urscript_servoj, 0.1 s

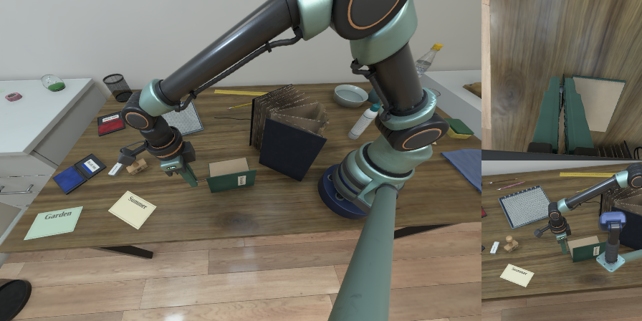R joints -53 43 77 66 169, 289 383 104, -7 -9 -99, 90 -44 -2, 5. Camera 37 414 497, 46 -37 -81, -62 -78 0
servoj([-0.9240, 0.7508, 1.3521, 1.1520, 2.9484])
rq_move(240)

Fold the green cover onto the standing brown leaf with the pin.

servoj([-0.9246, 0.7508, 1.3634, 1.1407, 2.9492])
rq_move(238)
